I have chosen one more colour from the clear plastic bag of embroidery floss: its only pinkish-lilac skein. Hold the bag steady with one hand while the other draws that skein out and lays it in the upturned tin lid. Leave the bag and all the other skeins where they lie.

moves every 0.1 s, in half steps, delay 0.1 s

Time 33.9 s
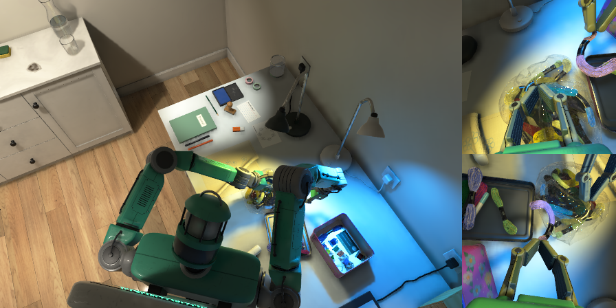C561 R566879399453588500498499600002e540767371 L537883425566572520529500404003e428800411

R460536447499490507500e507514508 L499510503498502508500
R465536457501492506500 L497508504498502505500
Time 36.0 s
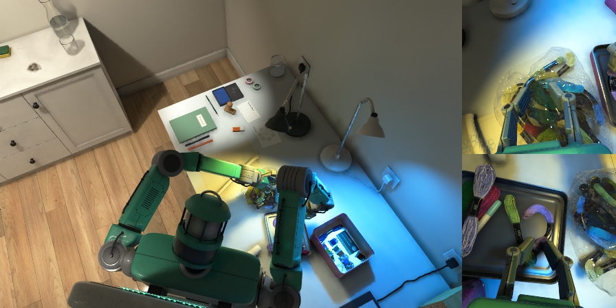C561 R556896387449586495491500600020e544775375 L537887427559579516527500404034e433801409

hold
R499494498500500500503 L496496497
R502488499500500500503 L494486497501500502500
R504480498 L489474497499500503500
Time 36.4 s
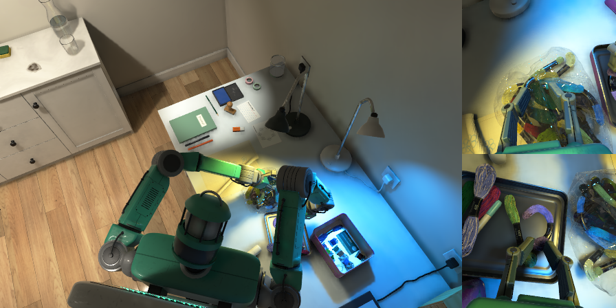C561 R556895387449586495491500600020e544774375 L537887427559579516527500404034e432800409

R506462499 L484460495498500505500
R512444501502500499506e486474487 L478450494499500507500
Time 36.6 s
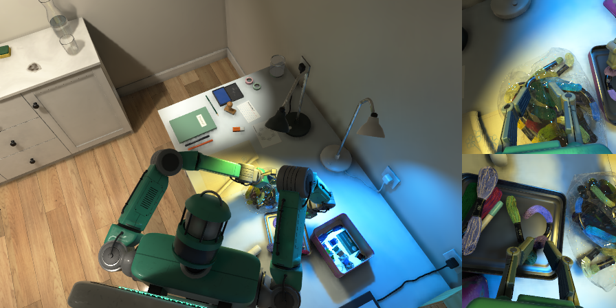C561 R557892387449586495491500600020e544772374 L536883426557580516527500404034e431798409

R516430500501506493500 L469438497498500508500
R518422499500512487509 L459428500497500511500
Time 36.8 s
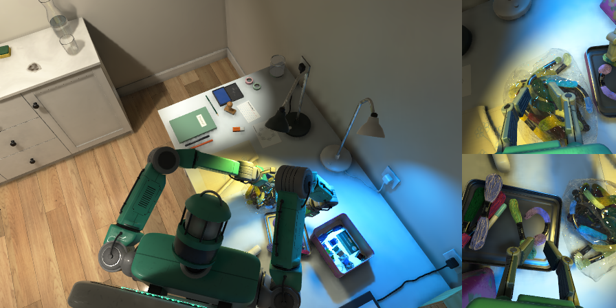C561 R559885387451587497493500600020e540767371 L533877426555582516527500404034e427793409

R518412499499516482500e471434454 L449420503496500514500
R518410499500518479510e474430444 L445418500496500514500
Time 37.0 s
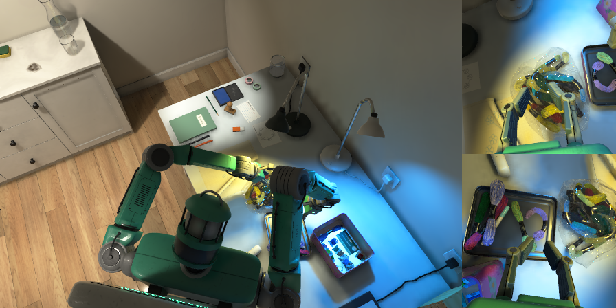C561 R561876387456590499499500600029e537760366 L528869427551585515527500404034e422788410

R516426500499516482500e483442448 L453430501497500511500
R511448499500512487500e492462464 L464448501496502509500
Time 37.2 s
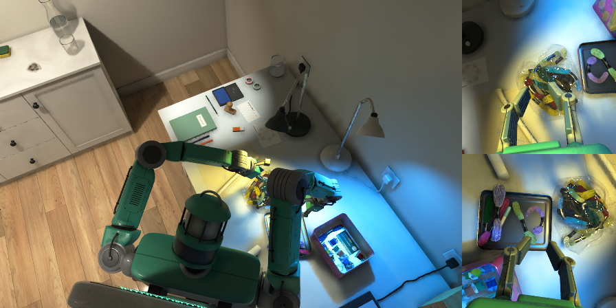C561 R563868387463593502505500600030e534752360 L522861427547587514527500404034e418784410

R505474502e499482482 L482472501
R502490499499502498500 L496490500499500503500
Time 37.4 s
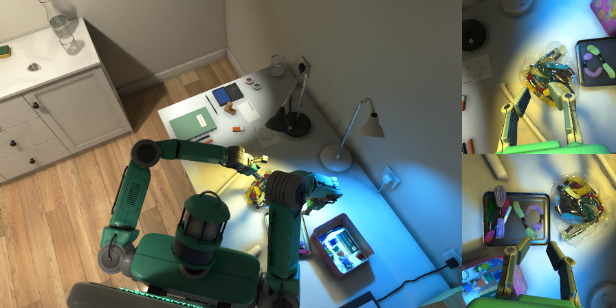C561 R564864387466594503508499600030e534750357 L520857427546588512526500404034e415782410

R499498498
hold
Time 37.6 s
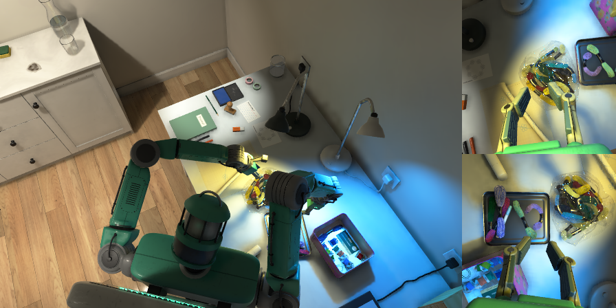C561 R564864387466594503508500600030e534750357 L520858427545589512527500404034e416783409

hold
hold
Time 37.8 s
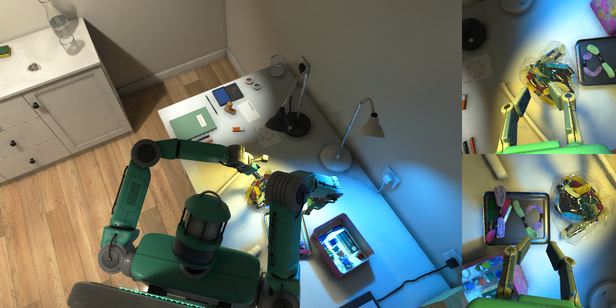C561 R564865387465594503508500600030e534750357 L521858427545589512527500404034e416783409

hold
hold
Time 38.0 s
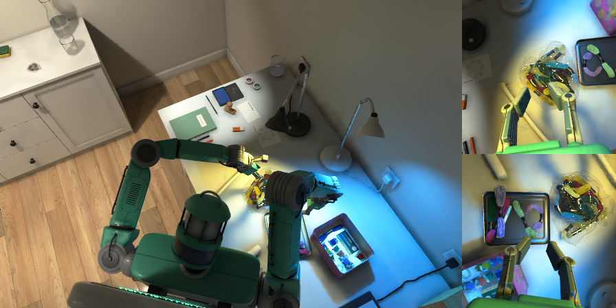C561 R564865387465594503508500600030e534750357 L520858427545589512527500404034e416782409

hold
hold
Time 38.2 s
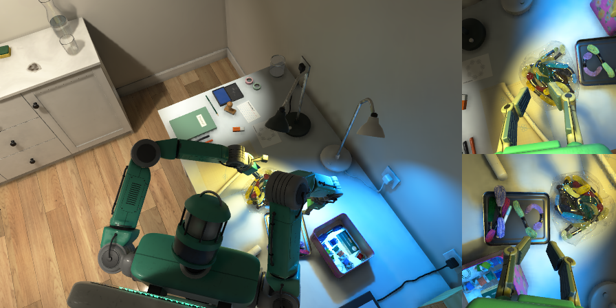C561 R564865387465594503508500600030e534750357 L520858427545589512527500404034e416782409

hold
hold
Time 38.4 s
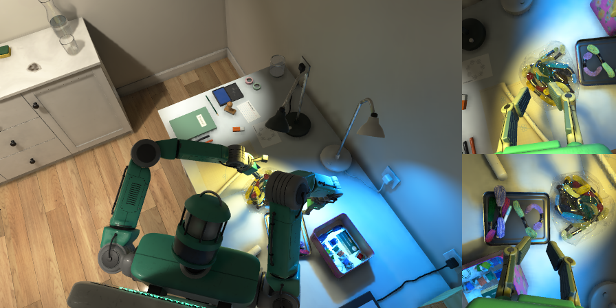C561 R564865387465594503508500600030e534750357 L520858427545589512527500404034e416782409

done
